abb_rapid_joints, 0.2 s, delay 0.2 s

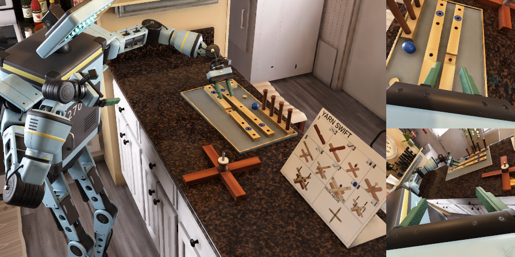R joints 74 50 -16 138 -69 71 34, 281 -115 410, 18 90 -40, 86 -35 -39, 110. L joints 79 79 -83 75 -50 51 -67, 501 527 79, 50 -47 -72, -69 -73 0, 44. Torso joints 509. Base. Camera 1058 -1260 1209, -30 76 -58, 93 38 1
T_ROB_R: MoveAbsJ [73.6,50.1,-16.4,137.8,-68.9,71.1,34.1], vmax, fine, tool0;
T_ROB_R: g_MoveTo 110.0;
T_ROB_L: MoveAbsJ [79.4,78.9,-83.3,74.9,-49.7,51.3,-66.8], vmax, fine, tool0;
T_ROB_L: g_MoveTo 43.9;
Set_torso [509.1];
Set_base [0.0,0.0,0.0];

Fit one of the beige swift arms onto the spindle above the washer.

T_ROB_L: MoveAbsJ [74.9,75.8,-83.5,72.3,-47.3,47.3,-70.4], vmax, fine, tool0;
